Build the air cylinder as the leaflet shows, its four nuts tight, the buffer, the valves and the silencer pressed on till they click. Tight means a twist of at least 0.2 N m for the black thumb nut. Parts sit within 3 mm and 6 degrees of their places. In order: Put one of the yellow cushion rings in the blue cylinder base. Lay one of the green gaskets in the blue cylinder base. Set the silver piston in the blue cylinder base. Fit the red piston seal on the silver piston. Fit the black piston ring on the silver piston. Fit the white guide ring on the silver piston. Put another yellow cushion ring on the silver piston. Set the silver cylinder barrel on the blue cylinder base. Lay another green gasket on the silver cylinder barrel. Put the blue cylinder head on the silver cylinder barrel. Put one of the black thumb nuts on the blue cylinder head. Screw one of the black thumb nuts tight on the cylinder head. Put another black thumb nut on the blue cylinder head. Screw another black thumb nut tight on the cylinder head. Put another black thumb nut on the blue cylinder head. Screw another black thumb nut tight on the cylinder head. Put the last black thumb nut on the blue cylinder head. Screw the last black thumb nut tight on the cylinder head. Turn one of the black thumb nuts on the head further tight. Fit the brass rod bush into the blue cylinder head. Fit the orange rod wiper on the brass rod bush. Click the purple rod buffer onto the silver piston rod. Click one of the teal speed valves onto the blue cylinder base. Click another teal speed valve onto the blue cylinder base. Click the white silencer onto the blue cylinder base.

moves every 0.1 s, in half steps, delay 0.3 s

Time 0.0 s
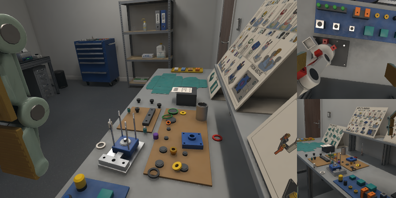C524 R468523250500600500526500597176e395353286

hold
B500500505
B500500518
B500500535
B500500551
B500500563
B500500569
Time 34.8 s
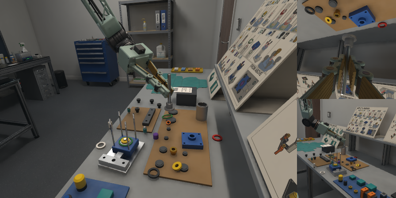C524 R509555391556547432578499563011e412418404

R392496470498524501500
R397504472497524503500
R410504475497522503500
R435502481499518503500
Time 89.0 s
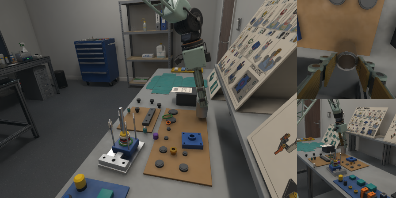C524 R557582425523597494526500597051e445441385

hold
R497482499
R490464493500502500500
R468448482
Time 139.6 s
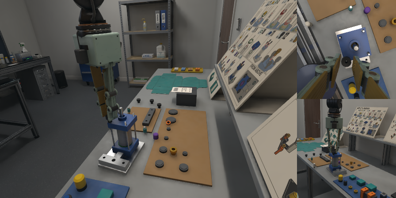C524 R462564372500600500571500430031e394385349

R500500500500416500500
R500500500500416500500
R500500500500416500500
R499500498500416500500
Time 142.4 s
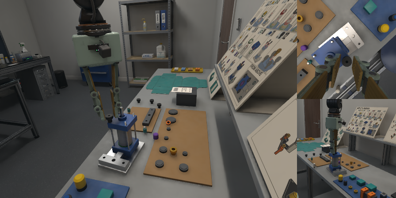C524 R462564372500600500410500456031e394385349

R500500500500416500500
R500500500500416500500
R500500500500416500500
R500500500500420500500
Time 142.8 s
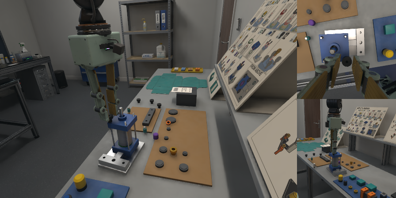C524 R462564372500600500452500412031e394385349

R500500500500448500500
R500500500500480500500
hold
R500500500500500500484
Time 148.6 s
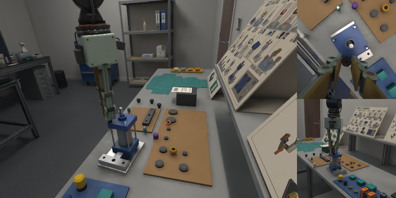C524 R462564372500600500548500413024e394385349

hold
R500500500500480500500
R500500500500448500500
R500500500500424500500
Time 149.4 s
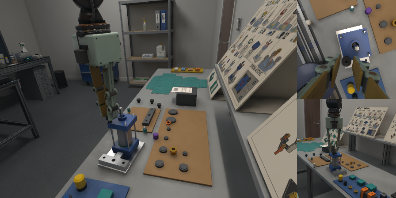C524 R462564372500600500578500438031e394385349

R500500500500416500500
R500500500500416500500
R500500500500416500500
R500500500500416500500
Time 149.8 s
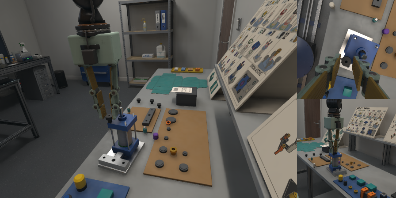C524 R462564372500600500599500487031e394385349

R500500500500416500500
R500500500500414500500
R500500500500416500500
R500500500499416498500
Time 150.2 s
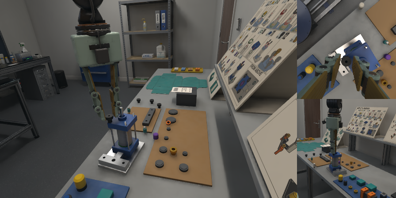C524 R462564372500600500585500553031e394385349

R500500500499416498500
R500500500498414501500
R500500500498416501500
R500500500500416500500
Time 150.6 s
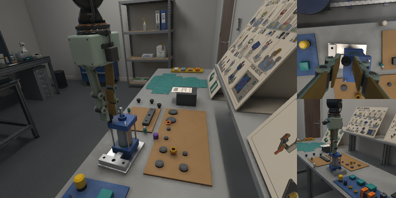C524 R462564372501600501538499592031e394385349

R500500500500416500500
R502500499500416500500
R500500500500416500500
R497500499500416500500
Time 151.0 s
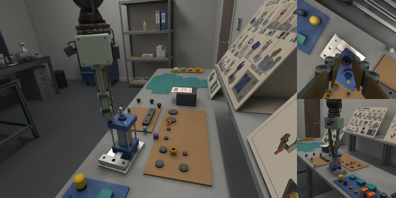C524 R462564372500600500478500597031e394385349

R500500500500416500500
R501500502500416500500
R500500500500416500500
R500500500499416498500
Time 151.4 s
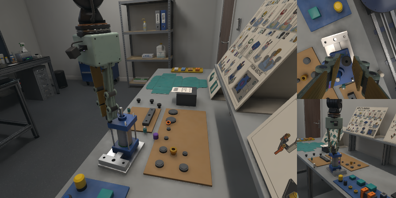C524 R462564372500600500431500572031e394385349

R500500500499416498500
R500500500500416500500
R500500500500416500500
R500500500500416500500
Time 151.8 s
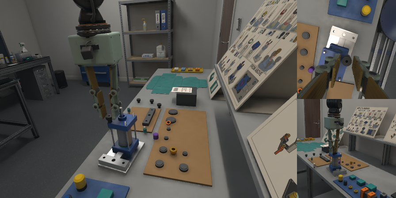C524 R462564372500600500401500511031e394385349

R500500500500416500500
R502500499500416500500
R500500500500416500500
R498500501500416500500
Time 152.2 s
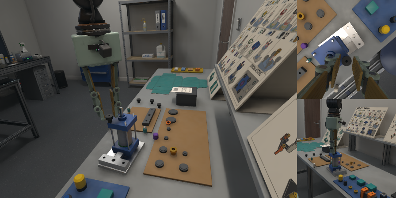C524 R462564372500600500412500452031e394385349

R500500500500416500500
R500500500500416500500
R500500500499416498500
R500500500499422498500
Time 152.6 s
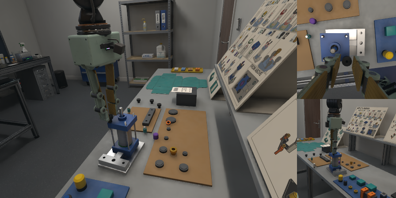C524 R462564372500600500456500410031e394385349

R500500500500452500500
hold
hold
R500500500500502500483
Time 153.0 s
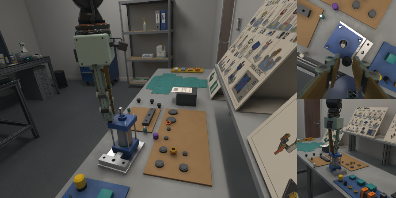C524 R462564372501600500512500401031e394385349

hold
hold
hold
R500500500500508500500
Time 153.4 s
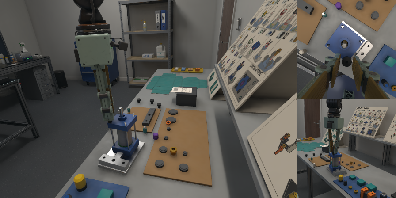C524 R462564372500600500514500401031e394385349

R500500500500538500500
R500500500500568500500
R500500500500582500500
R500500500500584500500
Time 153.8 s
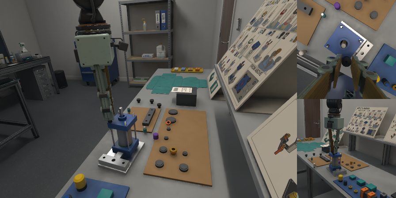C524 R462564372500600500509500400024e394385349

R500500500500584500500
R501500502500584500500
R501500502500584500500
R501500502500584500500
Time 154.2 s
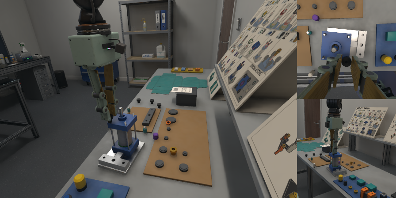C524 R462564372500600500452500412024e394385349

R501500502502584499500
R501498502502584499500
R501498502502584499500
R501498502500584500500
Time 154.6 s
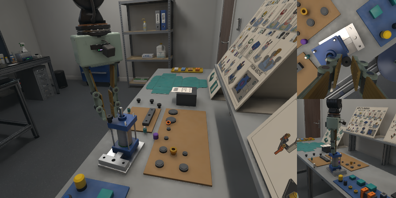C524 R462564371500600500410500456024e394385349

R501498502502584499500
R501498502502584499500
R501498502502584499500
R501498502500584500500
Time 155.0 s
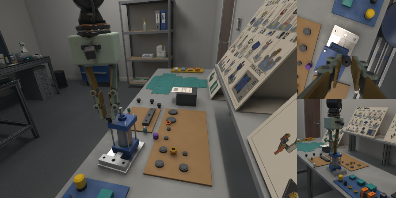C524 R462564371500600499401500516024e394385349

R503498501500584500500
R503498501502584499500
R503498501502584499500
R503498501502584499500
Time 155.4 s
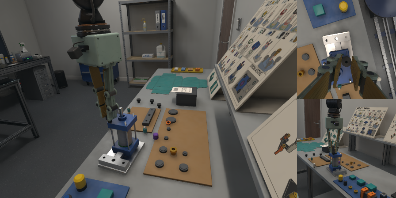C524 R461564371500600499423500564024e394385350

R503498501502584499500
R503498501502584499500
R503498501502584499500
R503498501502584499500
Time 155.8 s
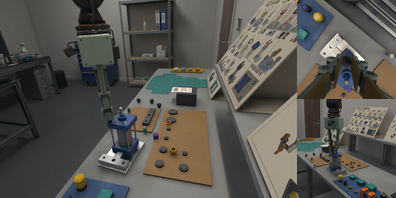C524 R461564372500600500482500598024e394385349

R502498499502584499500
R502498499502584499500
R502498499500584500500
R502498499500584500500
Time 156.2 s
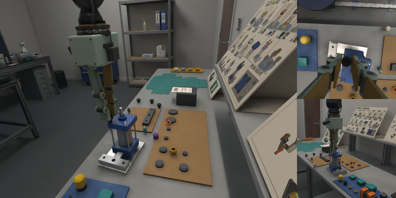C524 R461564372500600500534500594024e394385350

R502498499500584500500
R502498499500584500500
R502498499500584500500
R502498499500584500500
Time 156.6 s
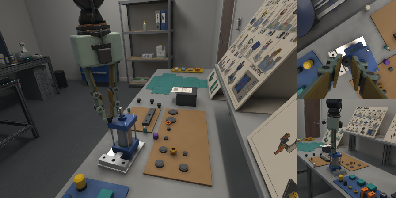C524 R462564372500600500586500550024e394385350

R500498500500584500500
R500498500500584500500
R500498500500584500500
R499498498500584500500
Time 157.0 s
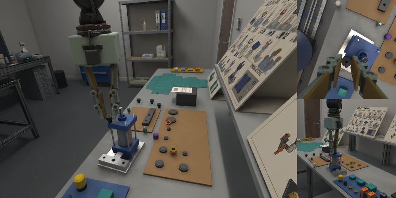C524 R462564372500600500600500492024e394385350

R499498498500584500500
R500498500500584500500
R500498500500560500500
R500498500500526500500
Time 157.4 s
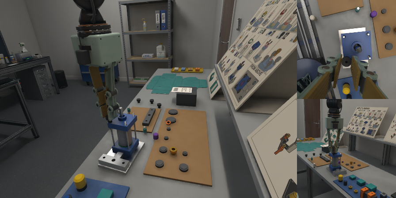C524 R462564372500600500577500436024e394385349

hold
R500498500500500500500
R500498500500500500514
R500498500500500500507
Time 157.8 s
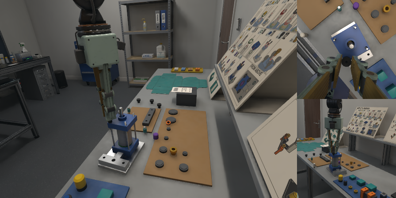C524 R462564372500600500550500413024e394385349

hold
hold
hold
hold
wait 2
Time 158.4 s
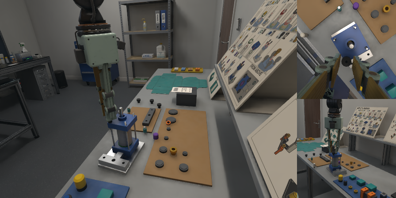C524 R462564372500600500550500413031e394385349

hold
R499502498
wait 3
R501482502
R501462502500494500500
R501442508500472500500
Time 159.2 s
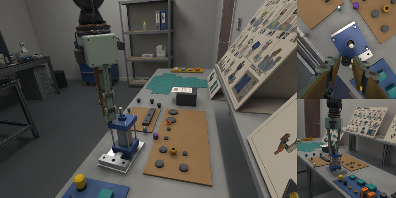C524 R462564372500600500550500413031e394385349

R506440519500452500508
R513456538500442500500
R518478555498438501500
R527506574498438501500
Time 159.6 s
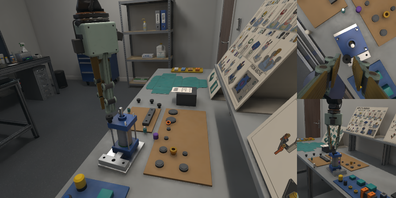C524 R462557372500600500557500418031e389382348

R530524585501438502500
R532532591503438501500
R533534593502440499500
R533534593502440499500
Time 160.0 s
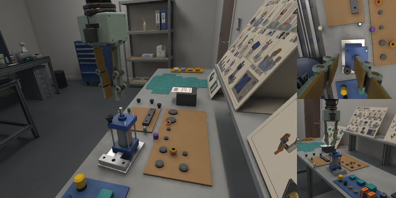C524 R466552385500600499589499454039e388383352

R533536593504438498500
R533536593504438498500
R533534593504438498500
R533536593504438498500
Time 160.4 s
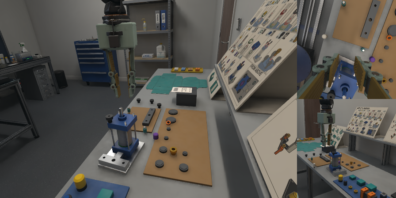C524 R473559404499600498600501496039e398390365

R533536593504440498500
R533534593505440498500
R533534593505438498500
R532534591504438498500
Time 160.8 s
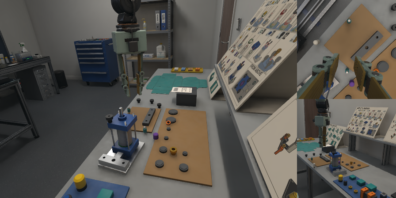C524 R479566423499600498592502540039e406399377

R532536595504440498500
R534536594504440498500
R533536593505438498500
R533534593505438496500
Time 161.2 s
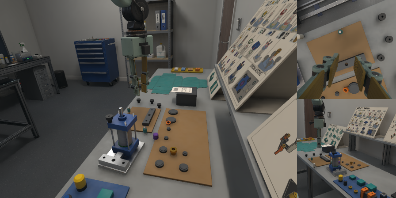C524 R486573442499600498566502576039e413410389

R532536591505440496500
R530534587504444498500
R528532577504450498500
R520522559504462498500
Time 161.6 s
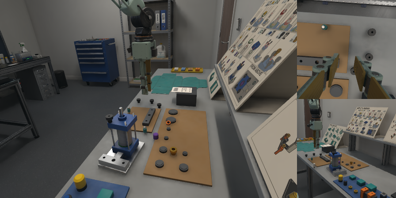C524 R492579459499600499532502595039e419422402

R513512538505476496500
R507506516505488496500
hold
hold
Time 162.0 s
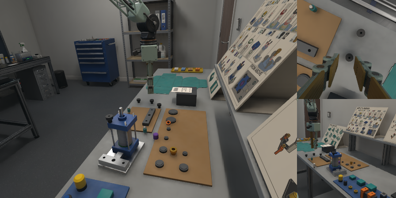C524 R497585475499600498494502600039e423435412

R500500500
R501502502
R501518502
R500536500
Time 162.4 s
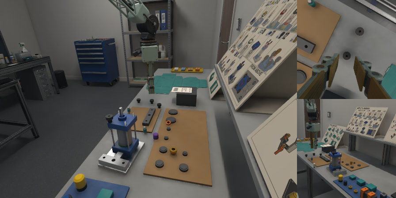C524 R498586476500600500491500600039e423435413

R502558499
R503564501
R503554501
R500536500
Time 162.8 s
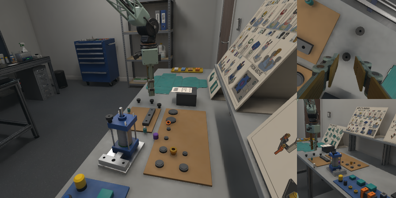C524 R498591477500600500491500600039e424437413

R500514500
hold
hold
hold
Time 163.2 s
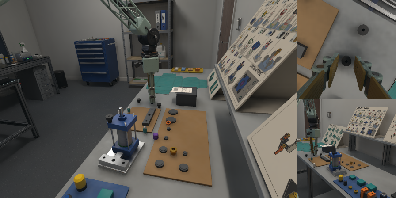C524 R498601477500600500491500600039e427443416

R500500500500500500475
hold
hold
hold
R500498500
